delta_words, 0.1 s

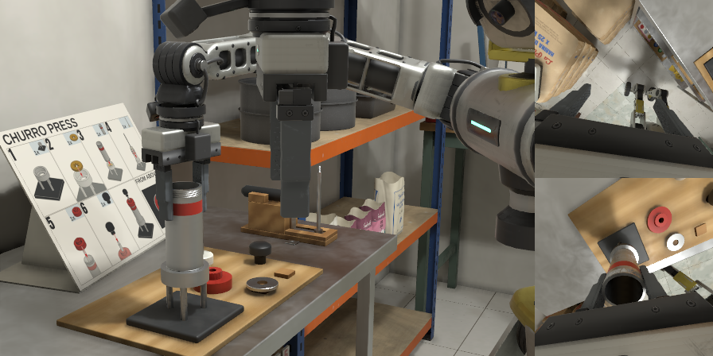R -123 290 1039, -1 100 0, 68 1 74, 54. L 17 141 585, 0 100 0, -6 0 100, 110. Base. Camera 1275, 0 23 97, 100 0 0

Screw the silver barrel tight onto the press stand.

R right 0 cw 28 close 10 L right 0 B500500500
